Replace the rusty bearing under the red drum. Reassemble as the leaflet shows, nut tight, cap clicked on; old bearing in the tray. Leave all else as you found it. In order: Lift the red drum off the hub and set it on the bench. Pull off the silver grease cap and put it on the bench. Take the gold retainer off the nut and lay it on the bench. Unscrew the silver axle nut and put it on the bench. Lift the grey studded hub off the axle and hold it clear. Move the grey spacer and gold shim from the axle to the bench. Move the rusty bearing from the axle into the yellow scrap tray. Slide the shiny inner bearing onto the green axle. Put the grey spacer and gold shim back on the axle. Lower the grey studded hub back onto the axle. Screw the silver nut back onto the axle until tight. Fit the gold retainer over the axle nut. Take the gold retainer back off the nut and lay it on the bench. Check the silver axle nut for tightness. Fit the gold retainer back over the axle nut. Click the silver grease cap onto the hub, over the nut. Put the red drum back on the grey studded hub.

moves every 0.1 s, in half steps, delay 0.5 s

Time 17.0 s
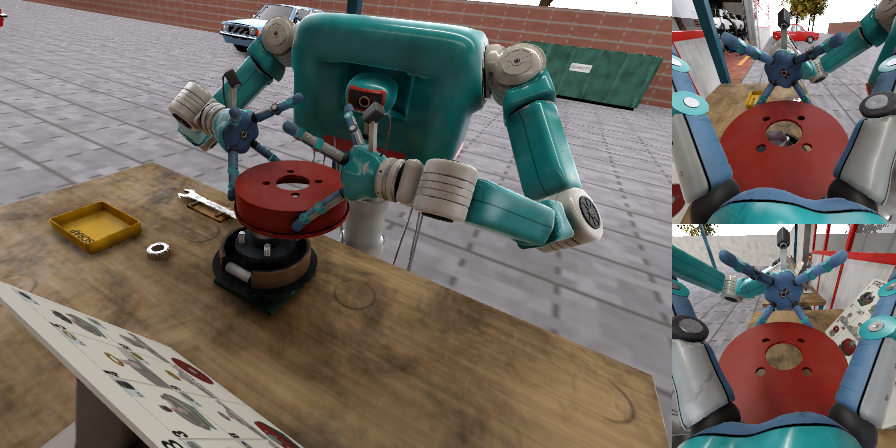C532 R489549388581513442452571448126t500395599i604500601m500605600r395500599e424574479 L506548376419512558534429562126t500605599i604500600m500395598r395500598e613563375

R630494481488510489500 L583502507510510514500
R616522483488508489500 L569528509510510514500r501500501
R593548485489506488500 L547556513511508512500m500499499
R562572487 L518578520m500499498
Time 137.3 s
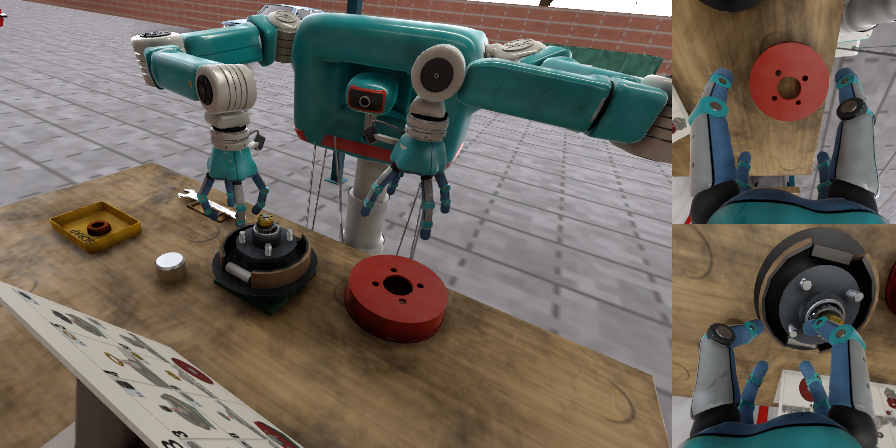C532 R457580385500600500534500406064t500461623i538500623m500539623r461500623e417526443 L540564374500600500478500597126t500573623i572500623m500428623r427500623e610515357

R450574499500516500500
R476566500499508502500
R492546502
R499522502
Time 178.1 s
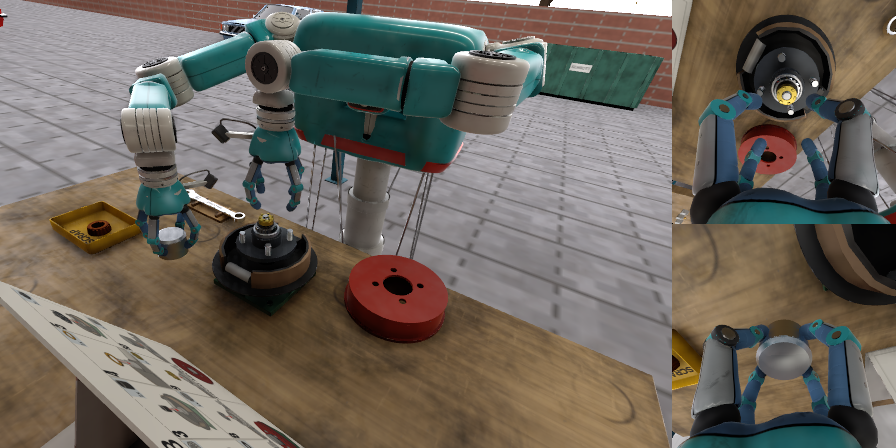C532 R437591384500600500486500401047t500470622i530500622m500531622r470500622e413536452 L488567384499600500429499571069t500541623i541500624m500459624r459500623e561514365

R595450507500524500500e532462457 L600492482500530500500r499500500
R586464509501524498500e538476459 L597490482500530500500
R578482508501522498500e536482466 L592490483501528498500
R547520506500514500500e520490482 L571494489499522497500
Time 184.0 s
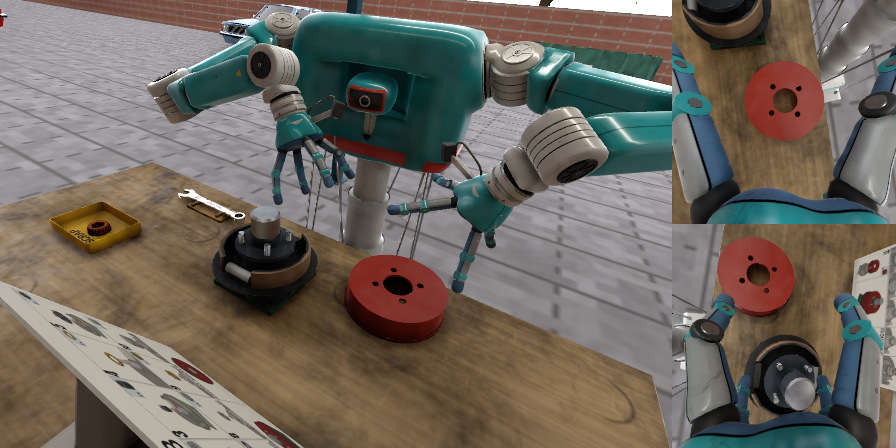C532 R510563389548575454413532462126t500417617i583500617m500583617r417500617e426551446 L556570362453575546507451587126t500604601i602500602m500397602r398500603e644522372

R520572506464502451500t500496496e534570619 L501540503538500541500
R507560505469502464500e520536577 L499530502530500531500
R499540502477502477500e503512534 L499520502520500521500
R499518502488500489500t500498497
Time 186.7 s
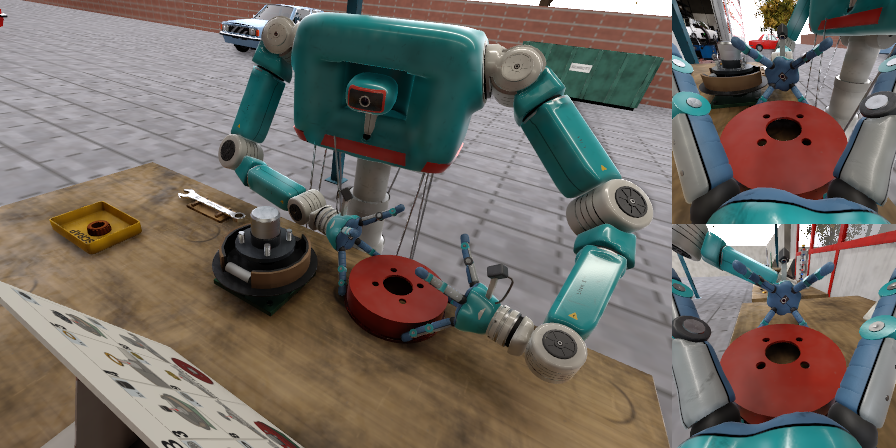C532 R536596382572507431447571453126t500396601i604500600m500605600r395500599e449585472 L553596367428507569545429554126t500605599i603500601m500395599r395500599e632560380

R517490485m500501498 L480492522
R519480484r499500499 L480482522509502511500
R519466484 L478468524
R519442484 L478446524
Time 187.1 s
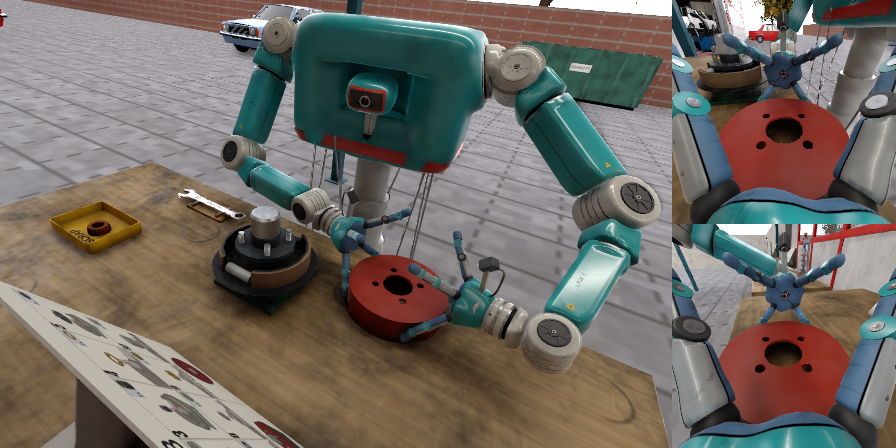C532 R537597382572512431445571455126t500396601i604500600m500605599r395500599e449585471 L553596367428511569543429556126t500605599i603500601m500395599r395500598e633558380

R520416485 L478426524
R521390488 L480408525
R519376486e525498481 L480392525r501500501
R519368486e527496475 L480384525
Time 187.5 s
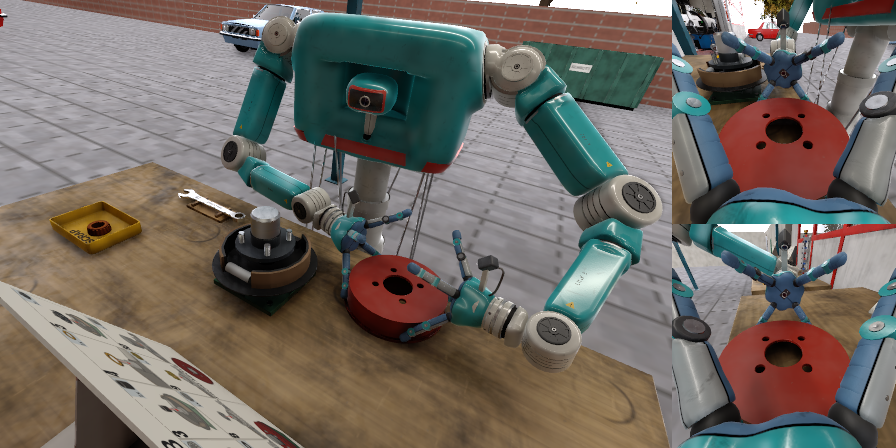C532 R537597381572513432445571456126t500396601i604500600m500605599r395500599e450586472 L552596367428512569543429557126t500605599i603500601m500395599r395500598e634558380

R519368486e531494470 L480380525
R512368489e527490465 L473382528511502512500
R501370491486500488500e513484460 L462384530511500512500
R475388495486498488500e480476466 L437398534511498512500
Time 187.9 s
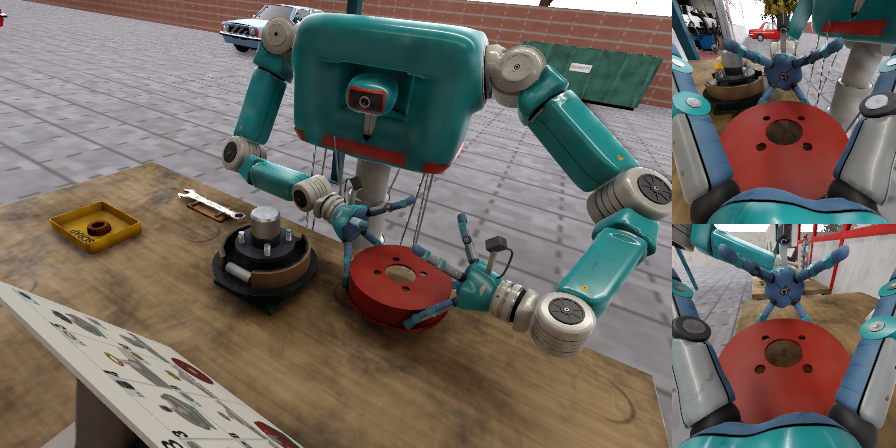C532 R537584381572513431445571456126t500396601i604500600m500605598r395500599e450586471 L552582367428512569543430557126t500605599i603500601m500395598r394500598e640550379

R448410498487496486500m500501500 L414418540511496512500r501500502
R428438501489494488500 L393444545510494514500
R419460505488492489500m500500499 L384464548510492514500e442530475
R415472507486492488500 L380476550510492514500
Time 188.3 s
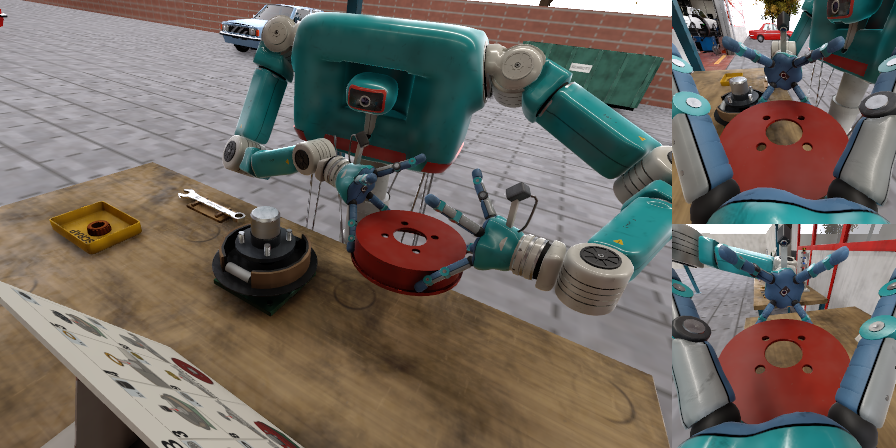C532 R536562381572513432445571455126t500396601i604500600m500605598r395500599e450582465 L551560367428512568542430557126t500605599i603500601m500395598r394500598e644540377

R418476506487492486500 L381480549508492513500
R436478504487494486500e411406519 L398482546508494513500
R454478500489496488500e440420509 L417480542508494513500
R465478498e493504524 L428482540m500501501
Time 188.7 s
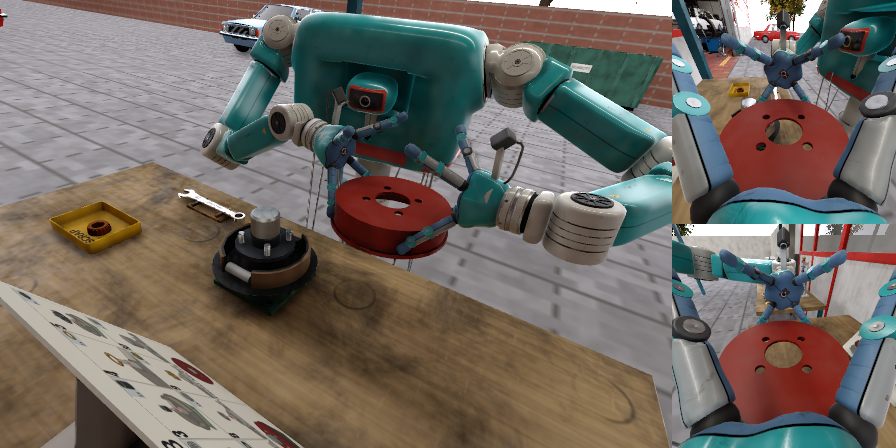C532 R518549384576513436447571452126t500396601i604500600m500605598r395500599e430571464 L534549370424512564539430559126t500605599i603500601m500395598r395500599e637539372

R461478497489498488500e523562540 L423482541508496513500
R440480502489494488500e526568547 L403482545508494513500
R426482505489494488500 L388486549508492513500
R427496508490494486500 L388498549508492513500
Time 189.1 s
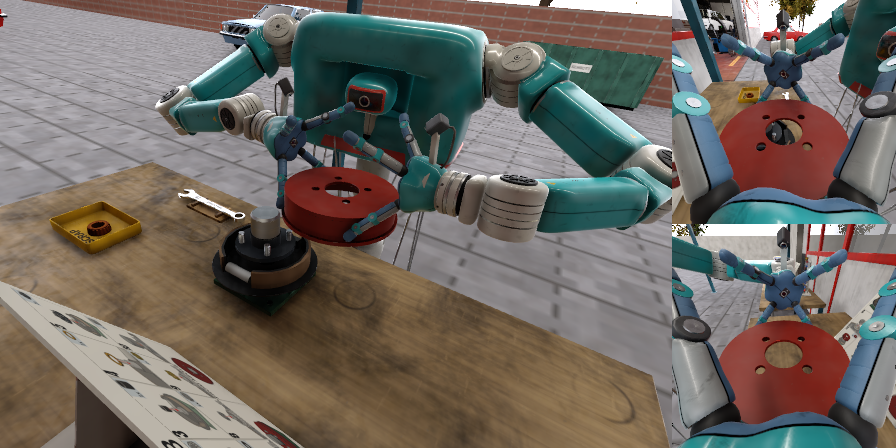C532 R501549386579512440450570449126t500396601i604500600m500605598r395500599e408549471 L517548374421512561536430561126t500605599i603500601m500395598r395500599e626542367

R441512505490494486500 L401512548506494512500
R470530501m500499501 L427530542506496512500
R497538498489500488500 L453536536
R516528494 L471528531m500501502
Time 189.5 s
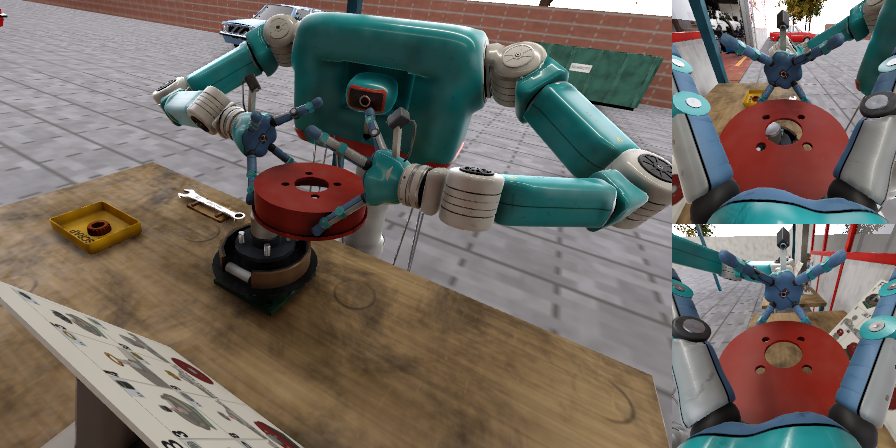C532 R486549389582512444453571447126t500396601i604500600m500605598r395500599e408557483 L503548376418511556533430563126t500605599i603500601m500395598r395500599e615544364

R525510493491502489500 L478510531
R526494494 L481496531
hold
hold
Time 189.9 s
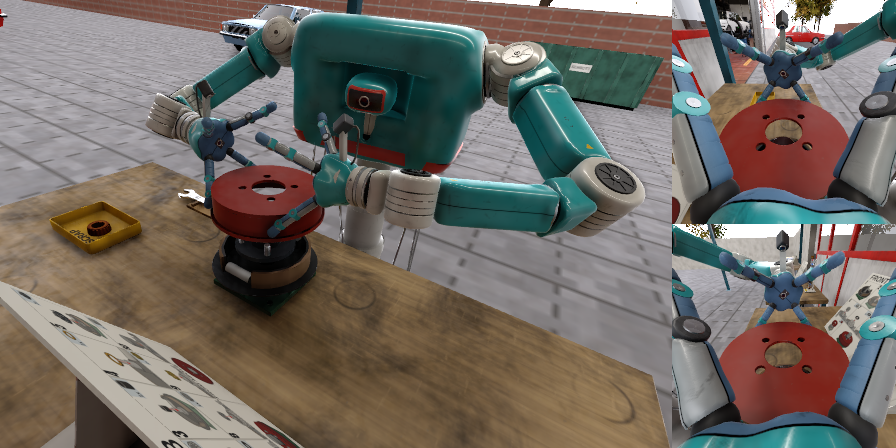C532 R470557391585512448456571445126t500396601i604500600m500605598r395500599e411563490 L488557380416511552530429564126t500605599i603500601m500395598r395500599e604550365

hold
hold
R527494492491504489500 L479490530
R529510493 L479504530506506512500r501500500
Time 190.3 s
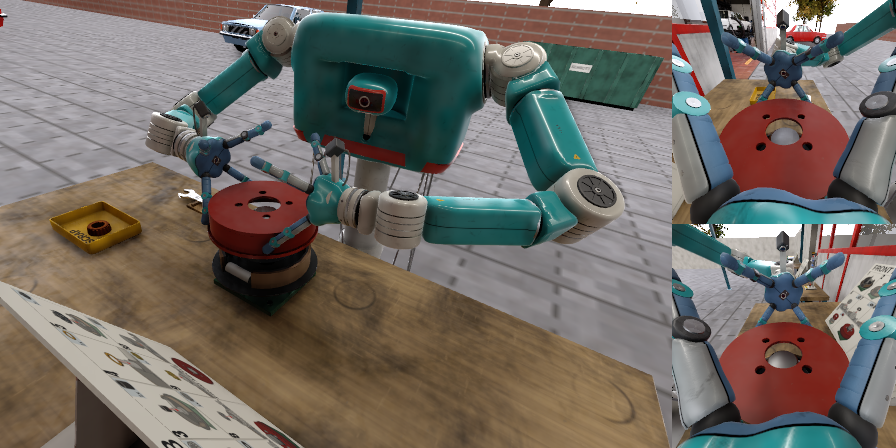C532 R469562391585511448456571444126t500396601i604500600m500605598r395500599e413565490 L487562380415511552530429564126t500605599i603500601m500395599r395500599e603553366

R529526493491504489500 L481524531m500500499e473542525
R529536493r500500499 L481534531e474548531
R529532493m500499502 L481532531e473550532
R527520492 L479520530m500501501e475544529
R528510491r501500500 L479510530e476536525
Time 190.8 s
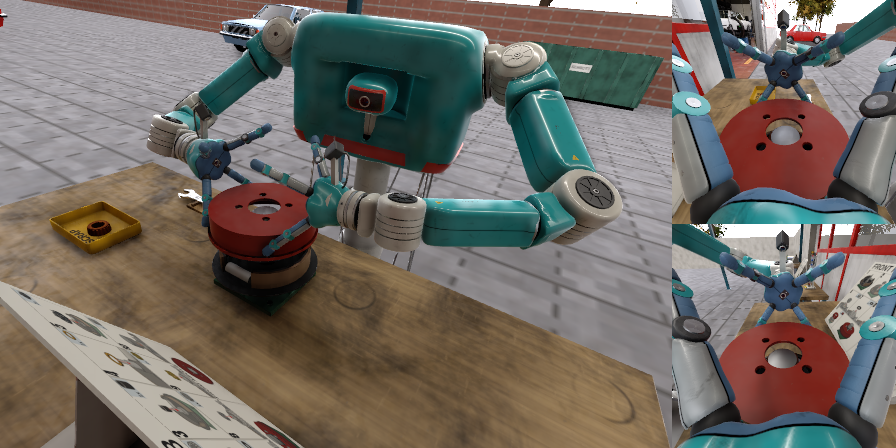C532 R470566391584511447456571445126t500396601i604500600m500605598r395500599e414567491 L487565380416512553530430564126t500605599i603500601m500395599r395500599e603554367

R530502492 L481504531e477532523
R528494491 L479494530e478528521
Rr501500501 Le479524517
R527478492 Lr501500502
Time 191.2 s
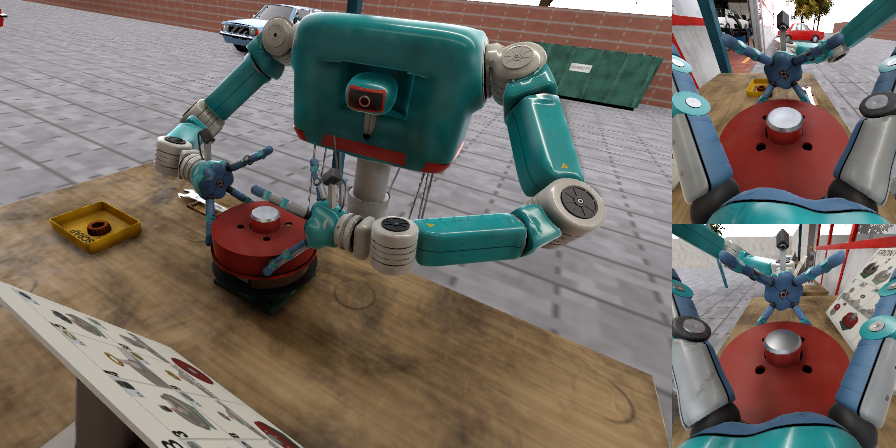C532 R470577391584511447456571445126t500396601i604500600m500605599r394500598e418571492 L487576380416512553531430564126t500605599i603500601m500395598r395500598e601559370

Lm500501502
hold
L479478530
R528486491 L479486530
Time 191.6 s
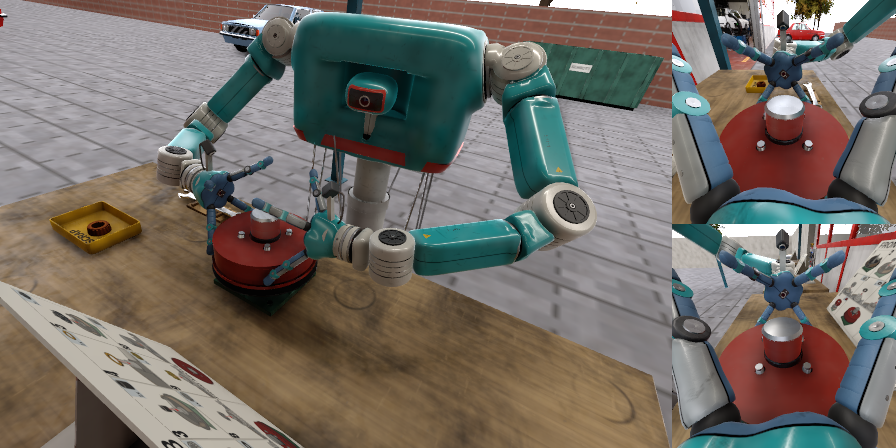C532 R470580391584511447455571445126t500396601i604500600m500605599r394500598e420573493 L487579380416512553531429564126t500605599i603500601m500395598r395500598e601561372

R527494492m500499500 L479492530
R527498492r502500502 L481496531
R522496496 L486496527
R504492508 L504490515
R484486520t500501501i496500504r501500501 L523484502t500498503i498500503m500501501
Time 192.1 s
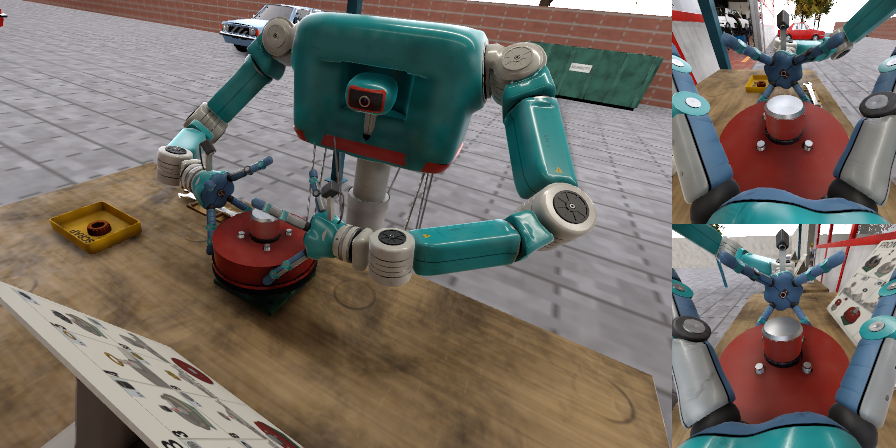C532 R470581391584511447455571445126t500396601i604500600m500605599r394500598e420573493 L487580380416512553530430564126t500605599i603500601m500395599r395500599e601561372

R467472530498502496500t500510508i488500510m500501500 L540470491505502503500t500488510i489500510
R461458539505502506500i489500509r498500498 L550458484497500493500i488500510r499500499
R467440538510500517500i495500503 L547442484490500483500t500489508i488500508m500499498
R475428536515500525500i500500498e429412526 L543430491485500475500t500491506i489500507e549398451
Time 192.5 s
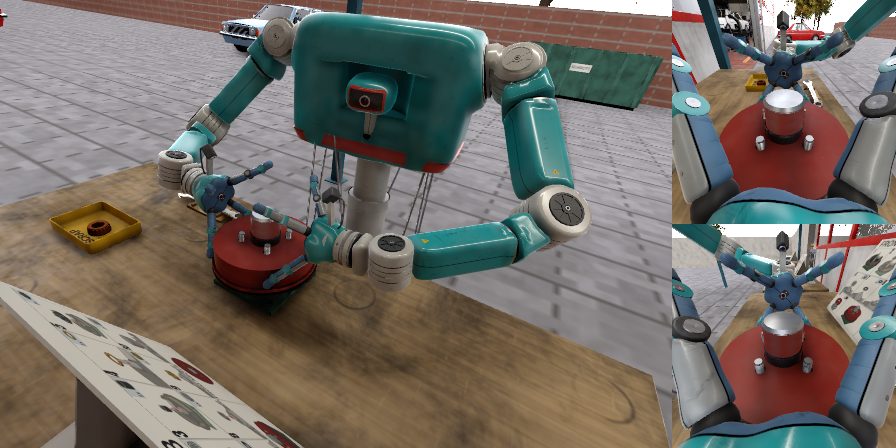C532 R469581392584509447457570444126t500397601i604500601m500604600r395500599e421574493 L489581380416510554533430563126t500605599i603500601m500396600r396500600e601563373

R479420537518500527500t500499497 L542422495482500473500t500493506i490500507e543380452
R481420538519500528500t500505503i499500499 L542420495481500472500i495500504m500497496
R480422535518500527500t500507505i492500505 L541422497482500473500t500494505i496500503
R482428533516500526500t500507505i490500507 L537428496484500474500t500491505i490500505m500503504r508500508
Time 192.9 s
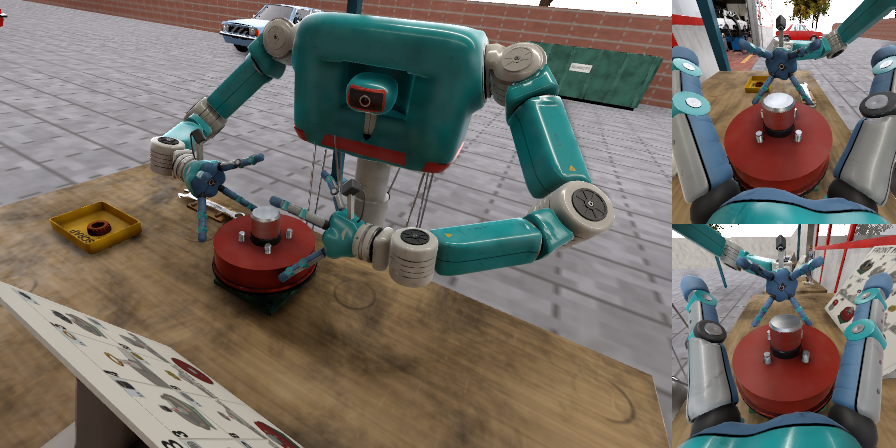C532 R461572400583518447451569448126t500408612i591500613m500603601r396500601e414567500 L498571377418519553527430566126t500592610i590500612m500398603r396500601e610555369

R486444524512500521500t500507504i497500502 L528444498488502479500t500497502i499500501m500498499r503500504
R491462516508498513500t500503502i498500501m500502497r500500501 L517462500492502487500m500507505r510500508
R497480508504498505500t500508504i489500505m500496504r507500507 L509482501496500492500i503500498m500511508r505500503
Rt500501501i497500502m500501499r503500503 Lm500513509r504500502
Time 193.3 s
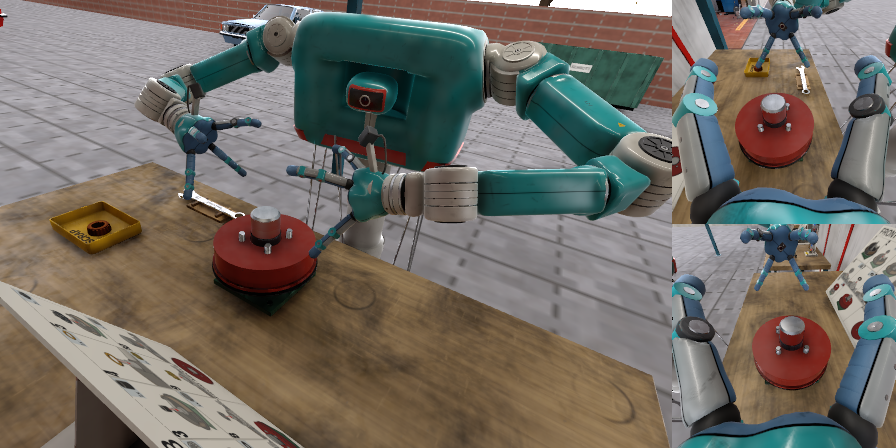C532 R457558407577540450438565456126t500411613i590500612m500602602r396500600e400544504 L506557376423539549515435575126t500585616i583500617m500399604r396500601e618529361

Rm500493506r509500507 L500496500m500512508r500500498
Rm500494504r513500509 Lm500505504
Rm500490507r513500509 Lm500505503r501500499
Rm500490507r511500507 Lr508500505
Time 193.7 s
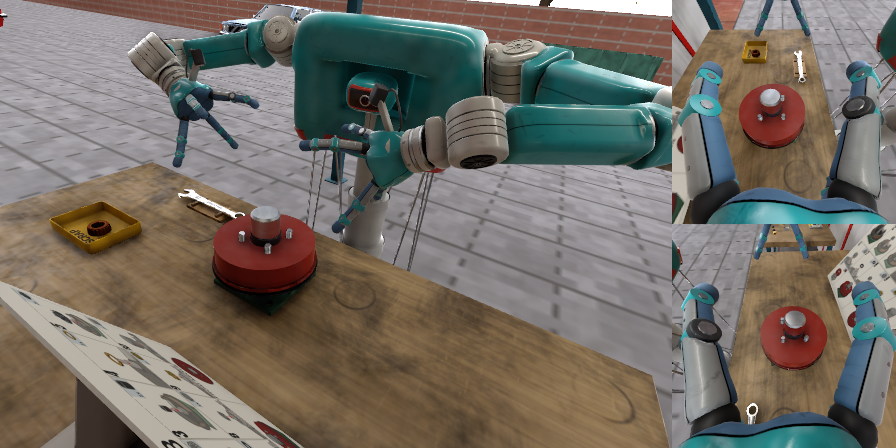C532 R455550411572551453431561460126t500420618i580500618m500599606r401500605e397533505 L511550376428552546507439579126t500582618i581500618m500408611r408500612e620517360

Rm500489507r505500504 Lt500493503i490500504m500512505r507500504
Rt500506503i489500505m500494504r509500505 Lt500483507i475500509m500525509r519500510
Rt500518507i473500509m500480508r525500509 Lt500475508i463500509m500538509r530500511
Rt500527508i458500508m500465509r541500509 Lt500480505i469500506m500532506r533500509
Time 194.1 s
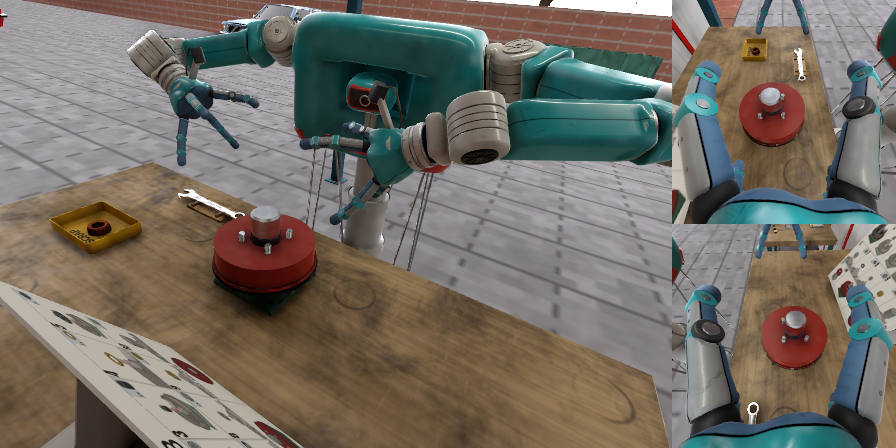C532 R455550411572551453431561460126t500418618i581500618m500592611r412500613e397533504 L511550375428552546508439579126t500582618i581500618m500416616r409500611e620517360

Rt500523505i463500504m500461508r540500506 Lt500488502i479500502m500522502r531500506
Rt500515502i475500500m500466504r528500502 Lt500495500i489500500r522500502
Rm500479502r515500500 Lt500498500
Ri496500500 Li498500500r507500500
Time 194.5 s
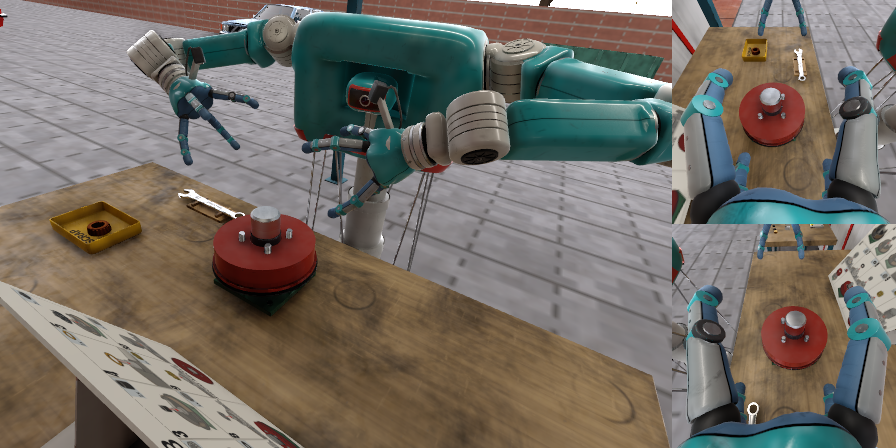C532 R455550411572551453431561460126t500425621i571500623m500580618r425500621e397533504 L510550375428552546508439579114t500566624i561500625m500439625r427500621e620517360

Rt500501500r502500500
Lr501500501
hold
hold
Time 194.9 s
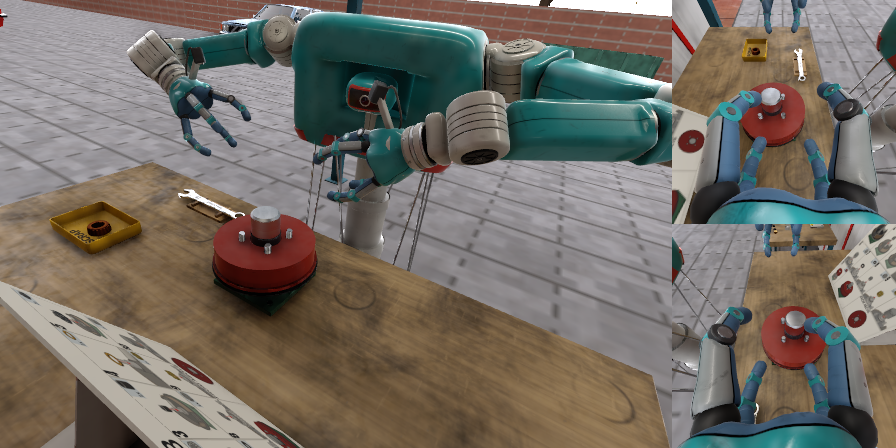C532 R455550410572551453431561460074t500450627i534500626m500537627r465500627e397533504 L510550375428552546508439579080t500554626i539500627m500460627r459500627e620517360

hold
hold
hold
hold
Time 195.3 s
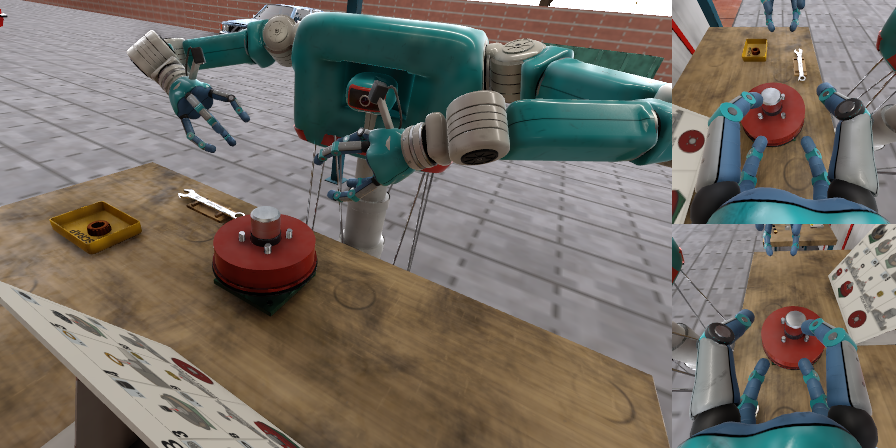C532 R455550410572551453431561460071t500450626i534500627m500534627r465500627e397533504 L510550375428552547508439579080t500554626i539500627m500461627r460500627e620517360

hold
hold
hold
hold
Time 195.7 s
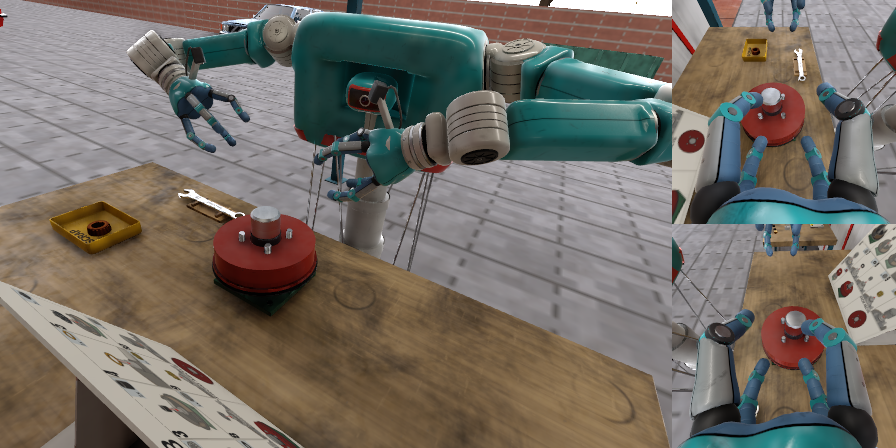C532 R455550410572551453431561460071t500450626i534500627m500534627r465500627e397533504 L510550375428552546508439579080t500554626i539500627m500461627r460500628e620517360

done
